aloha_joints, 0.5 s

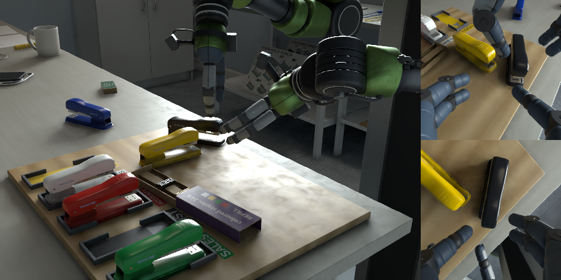R joints 2 -21 136 26 -91 137, 342 -191 851, -6 -5 -100, -68 -73 8, 47, tips 0 -33 145, 12 31 147, -12 31 146. L joints -36 -18 115 55 -72 43, 345 -114 824, 48 -63 -61, -82 -57 -6, 55, tips 0 37 145, 12 -36 147, -12 -35 147. Torso joints 588. Camera 873 525 1160, -54 -74 -40, -80 59 -1
[-0.625, -0.315, 2.005, 0.958, -1.259, 0.755, 0.43, 0.000, 0.037, 0.145, 0.012, -0.036, 0.147, -0.012, -0.035, 0.147, 0.042, -0.365, 2.380, 0.460, -1.582, 2.390, 0.37, 0.000, -0.033, 0.145, 0.012, 0.031, 0.147, -0.012, 0.031, 0.146, 0.588]

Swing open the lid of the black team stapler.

[-0.664, -0.294, 1.952, 0.956, -1.209, 0.750, 0.44, 0.000, 0.036, 0.146, 0.012, -0.036, 0.147, -0.012, -0.036, 0.147, 0.041, -0.366, 2.380, 0.461, -1.582, 2.390, 0.37, 0.000, -0.033, 0.145, 0.012, 0.031, 0.147, -0.012, 0.031, 0.146, 0.588]
